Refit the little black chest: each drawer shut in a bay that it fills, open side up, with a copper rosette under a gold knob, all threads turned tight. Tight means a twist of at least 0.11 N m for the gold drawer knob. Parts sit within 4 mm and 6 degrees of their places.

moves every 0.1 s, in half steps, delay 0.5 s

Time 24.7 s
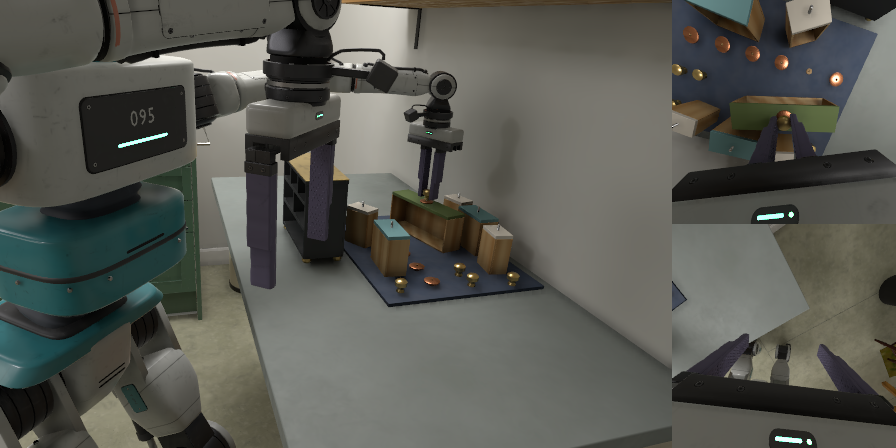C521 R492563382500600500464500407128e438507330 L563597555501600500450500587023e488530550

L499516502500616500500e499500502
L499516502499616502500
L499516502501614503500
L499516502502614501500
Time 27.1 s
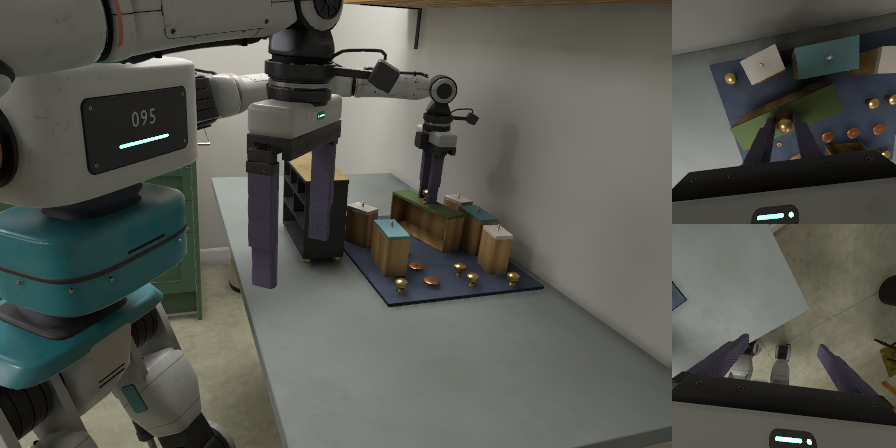C521 R492563382500600500464500407128e438507330 L562599555500600500534500406034e488532551

L499500502500386500500
L499500502500386500500
L500500500499386502500e504492495
L500500500499386502500
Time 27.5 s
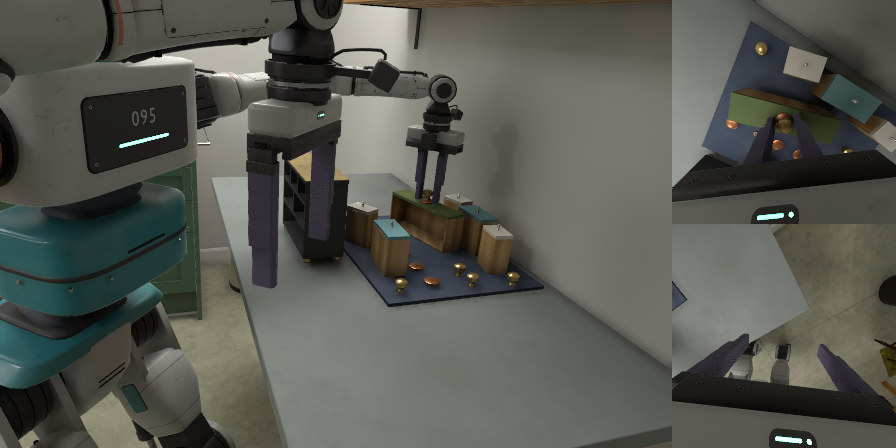C521 R492563382500600500464500407128e438507330 L563599555500600500593500463034e487531551

L501498498500386500500
L498498499500386500500
L500500500500386500500
L500500500500386500500e503492499
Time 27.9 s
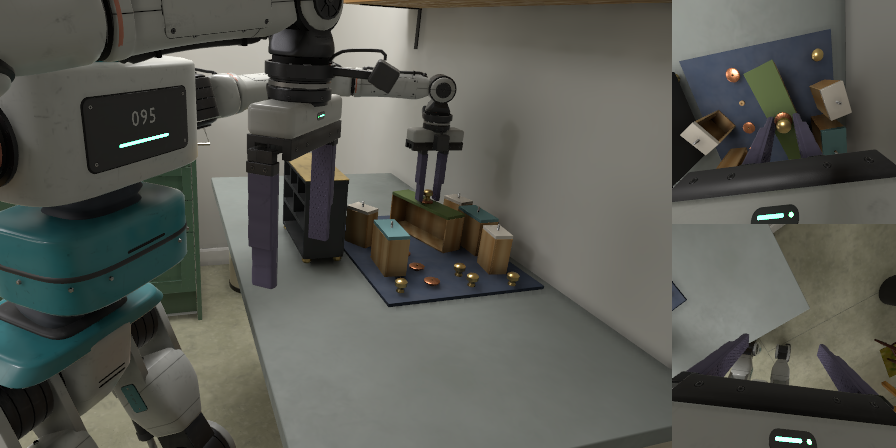C521 R492563382500600500464500407128e438507330 L562599555500600500582500557034e487531551

L500500500499386502500
L501498498500386500500
L500500500500386500500
L499500502500386500500
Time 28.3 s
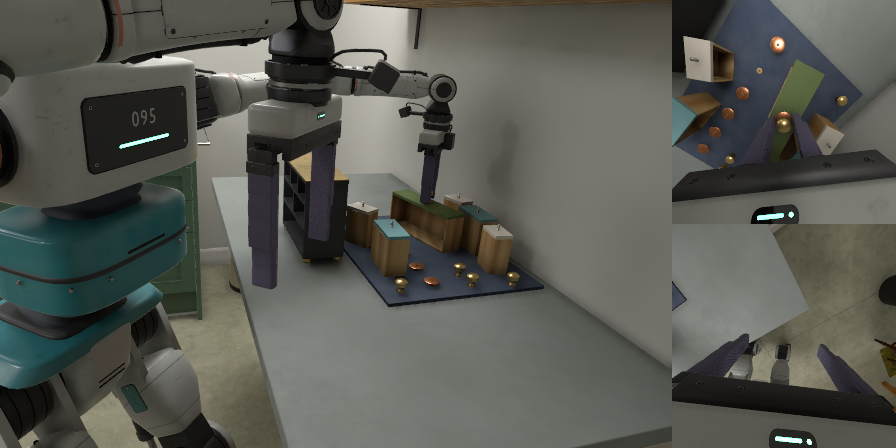C521 R492563382500600500464500407128e438507330 L562599555500600500519500598034e487531551

L500498500500386500500e501492498
L500498500500388500500
L500498500500388500500
L500502500500386500500
